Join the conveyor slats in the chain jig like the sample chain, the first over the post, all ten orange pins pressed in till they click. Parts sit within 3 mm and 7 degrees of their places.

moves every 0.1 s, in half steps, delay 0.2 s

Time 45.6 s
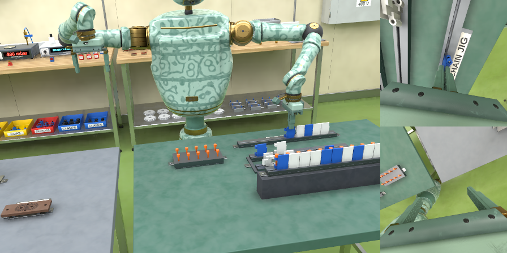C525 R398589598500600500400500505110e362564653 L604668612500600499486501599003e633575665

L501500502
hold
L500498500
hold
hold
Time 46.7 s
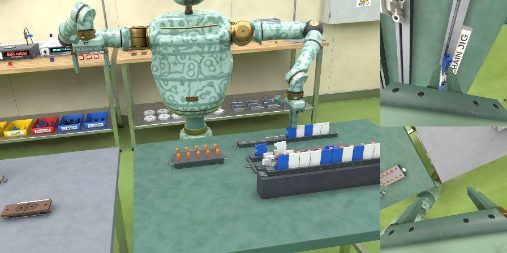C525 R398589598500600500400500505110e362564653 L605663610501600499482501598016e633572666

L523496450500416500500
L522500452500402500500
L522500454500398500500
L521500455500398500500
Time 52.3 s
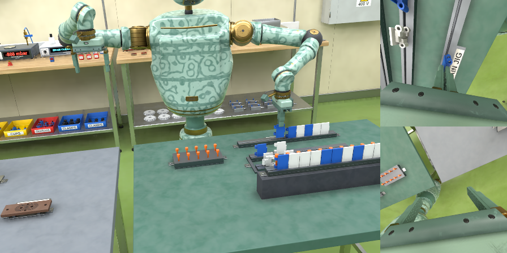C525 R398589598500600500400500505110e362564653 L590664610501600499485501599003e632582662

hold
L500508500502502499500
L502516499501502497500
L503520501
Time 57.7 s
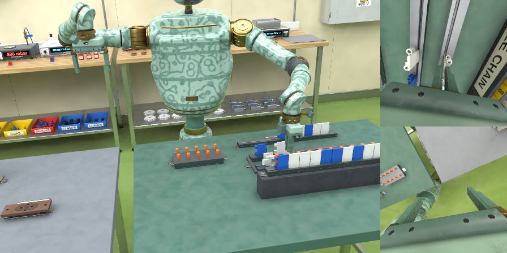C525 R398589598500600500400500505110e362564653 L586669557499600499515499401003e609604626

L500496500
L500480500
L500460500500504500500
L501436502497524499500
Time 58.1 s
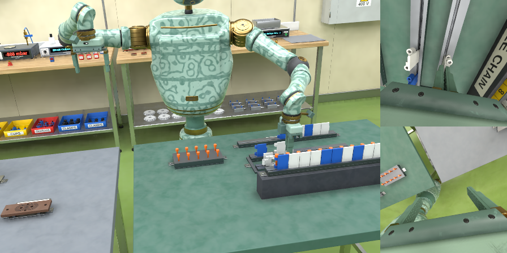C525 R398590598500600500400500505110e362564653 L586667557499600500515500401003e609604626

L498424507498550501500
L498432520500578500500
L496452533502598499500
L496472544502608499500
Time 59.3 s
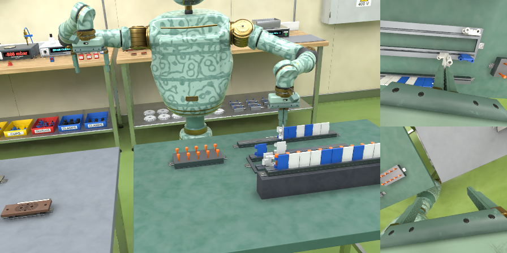C525 R398590598500600500400500505110e362564653 L584650581500600499402500521003e623597642

L494524551500610500500
L495532548500610500500
L495538548502604499500
L493542561500578500500
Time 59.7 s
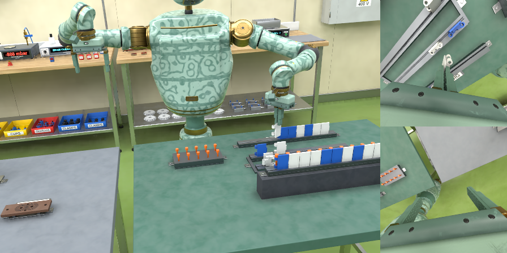C525 R398590598500600500400500505110e362564653 L582655592500600499447501585003e626596650

L492542575500548500500
L492532568500522500500
L493518549
L496508527
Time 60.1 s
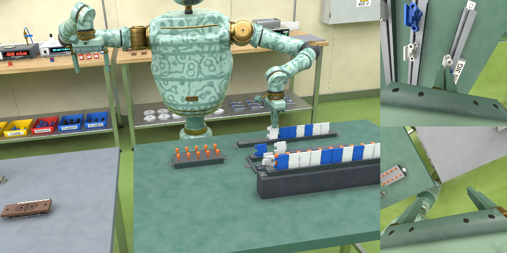C525 R398589598500600500400500505110e362564653 L581663605500600499484501599003e629594657

L499502509
hold
hold
L500506500499502498500
L500516500501502497500
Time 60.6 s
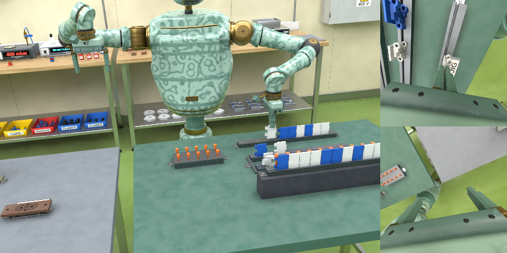C525 R398590598500600500400500505110e362564653 L580664608500600499485501599003e630592658

L501520502
L504518501
L509512501
L516506503
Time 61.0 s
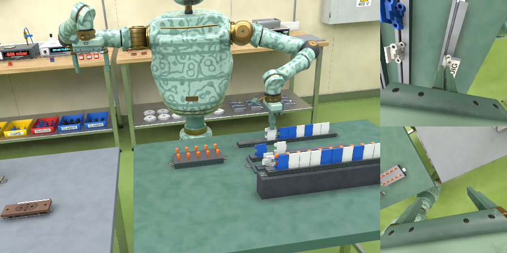C525 R398590598500600500400500505110e362564653 L581668608501600500485500599003e629595658

L520500504
L523500505
hold
L504502501499500498513
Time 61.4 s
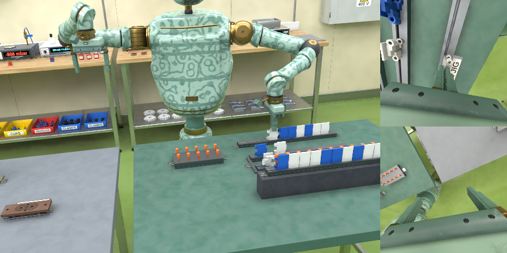C525 R398590598500600500400500505110e362564653 L584668609501600500486500599003e630591660

L501500502
L500498500500500500500
hold
hold
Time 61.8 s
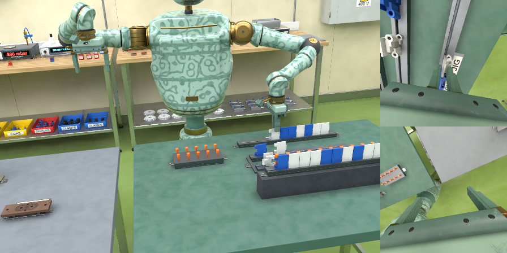C525 R398590598500600500400500505110e362564653 L585668609502600500486500599016e630591660

hold
L501482502
L501466497
L499462477
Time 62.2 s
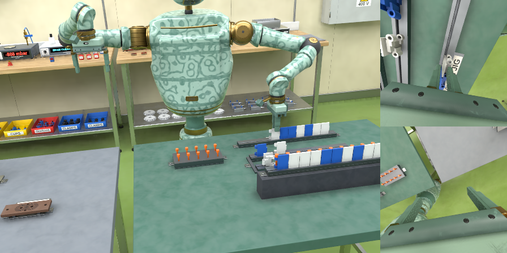C525 R398590598500600500400500505110e362564653 L585666609502600500485500599016e631590660

L497470454
L497486423
L496498402
L495504394499500503500
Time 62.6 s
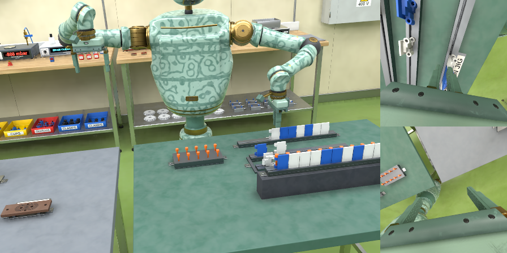C525 R398589598500600500400500505110e362564653 L585661600501600500485500599016e629594655

L495504398e451558436
L496502421
L497502448
L500500475
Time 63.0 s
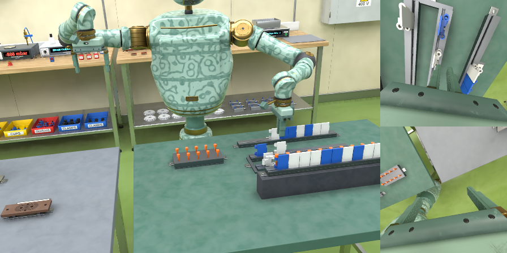C525 R398590598500600500400500505110e362564653 L584662579500600500485500599016e619606643

hold
hold
L500500500
L500502500
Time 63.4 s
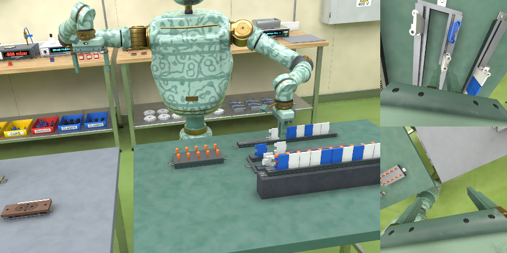C525 R398589598500600500400500505110e362564653 L584662577500600500485500599016e618607641

L500512500
L501522502
L501526502
L500524500
L498516501
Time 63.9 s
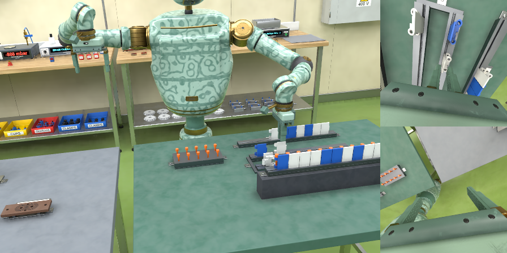C525 R398590598500600500400500505110e362564653 L584665577500600500485500599016e617609641

L500506500498498501500
hold
L501500502500500500500
hold
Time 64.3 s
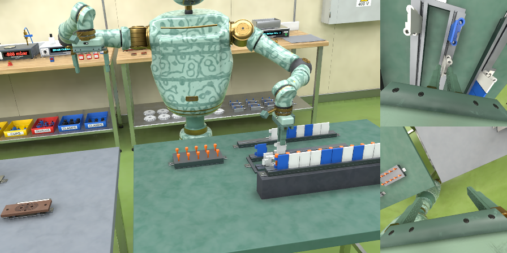C525 R398590598500600500400500505110e362564653 L584668576500600499484501599016e617610641

L500500500500500500484
L500498500
hold
hold
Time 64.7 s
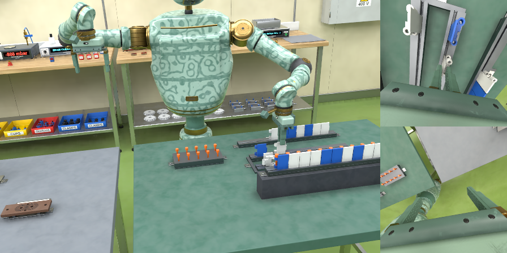C525 R398590598500600500400500505110e362564653 L584668576500600499484501599003e617610641

L500492500
L500478500
L499470509
L494470521
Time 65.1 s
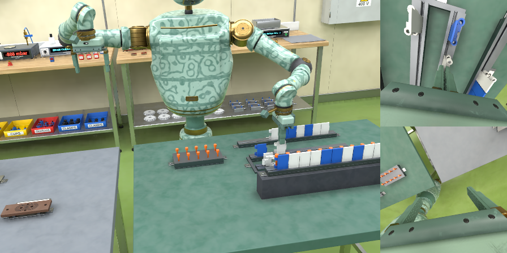C525 R398590598500600500400500505110e362564653 L584665577500600499484501599003e617609641

L486478541
L478488565
L466498575
L458502574
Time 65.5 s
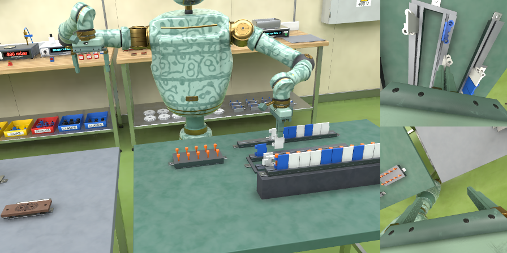C525 R398590598500600500400500505110e362564653 L580662587500600498484502599003e621605645

L459504571
L466508573
L477510569
L486508553
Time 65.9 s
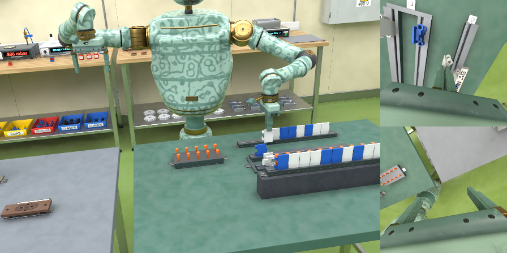C525 R398590598500600500400500505110e362564653 L572663602500600499485501599003e624602651

L493504530
L496502512
hold
hold
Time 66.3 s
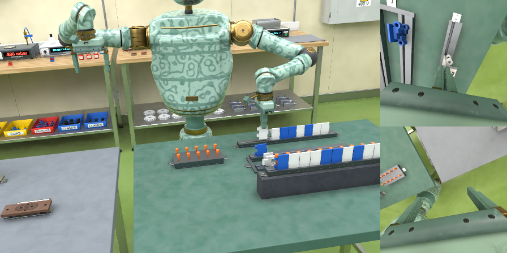C525 R398590598500600500400500505110e362564653 L571664607500600499485501599003e626601654

hold
L502508499502502499500
L502516499
L503520501
L503518503
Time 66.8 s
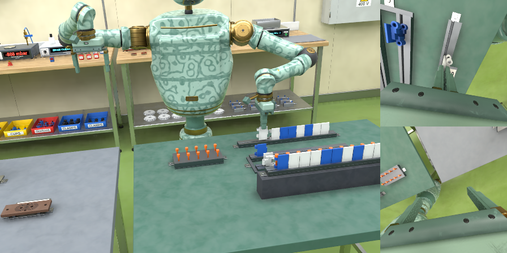C525 R398590598500600500400500505110e362564653 L571666607500600500485500599003e625602653

L507512502
L513506502
L522502503
L523500505
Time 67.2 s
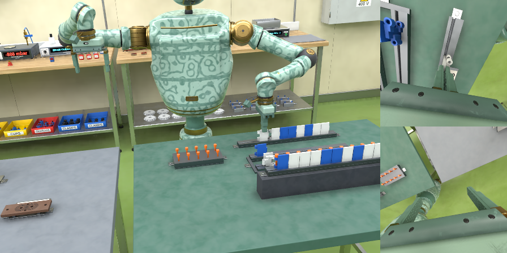C525 R398589598500600500400500505110e362564653 L572668607500600500486500599003e626602655

L516502503
L507502502500500500513
hold
L500498500
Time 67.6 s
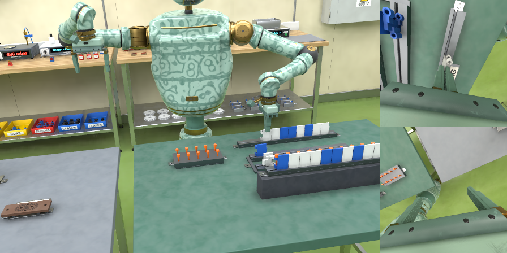C525 R398590598500600500400500505110e362564653 L576669608500600500486500599016e627599656

hold
hold
hold
L500484500
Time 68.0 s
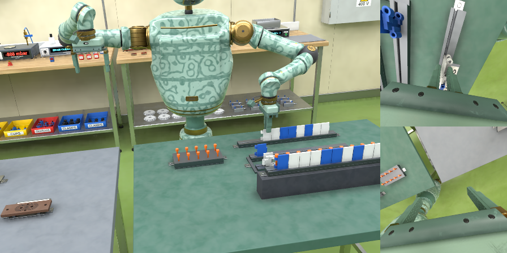C525 R398589598500600500400500505110e362564653 L576668608500600500485500599016e627599656

L499468496500498500500
L497464480500488500500
L493468462500474500500
L490482451500444500500
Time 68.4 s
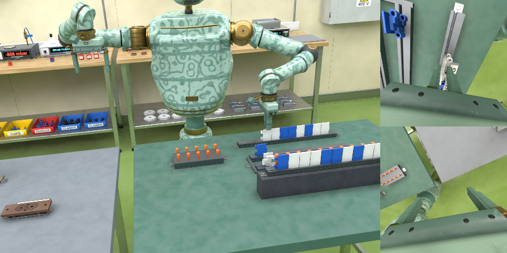C525 R398589598500600500400500505110e362564653 L575663605500600500479500598016e627598655

L490496446502416499500
L490502446503402501500e475530464
L491500448500398500500e476526468
L491500450500398500500
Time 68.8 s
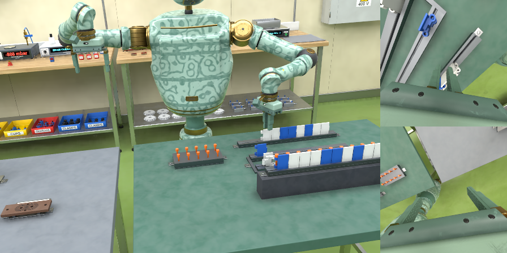C525 R398590598500600500400500505110e362564653 L573661594499600501427499569016e623603647

L491500450500398500500
L490500451500398500500
L490500451500398500500
L491500450499398498500
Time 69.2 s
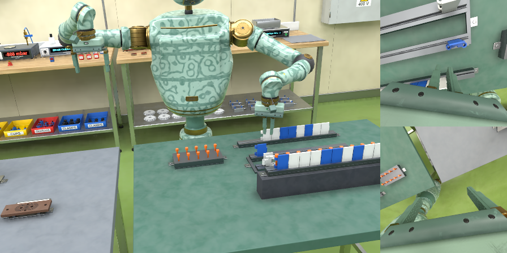C525 R398589598500600500400500505110e362564653 L571662585499600501401498510016e618606640

L491500450499398498500
L491500450498398501500e472508467
L491500450498398501500e473508471
L491500450500398500500e469504466
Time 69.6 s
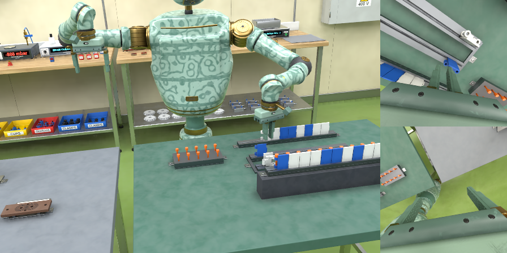C525 R398590598500600500400500505110e362564653 L569662572498600500426499433016e612607632

L491500448499398498500
L490500446499400498500
L490500446499406498500
L490500451498432501500
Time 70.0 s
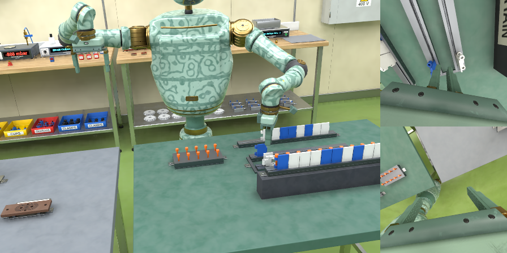C525 R398590598500600500400500505110e362564653 L568662563499600500482500402016e606607625

L493500460498464501500
L497498478498486501500
hold
hold
